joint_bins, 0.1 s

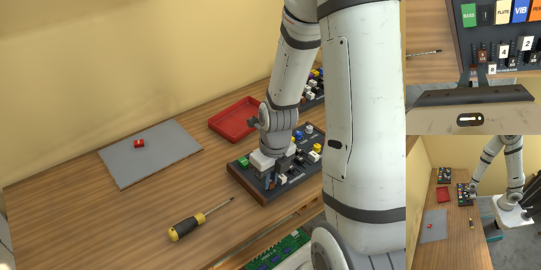R joints 24 26 141 0 13 -23, 363 -136 907, 0 0 -100, -1 -100 0, 17. Torso joints 567. Base. Camera 3 267 1541, 65 -38 -66, -55 -83 -6

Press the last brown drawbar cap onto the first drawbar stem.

128 129 128 128 127 129 1 128 128 128 128
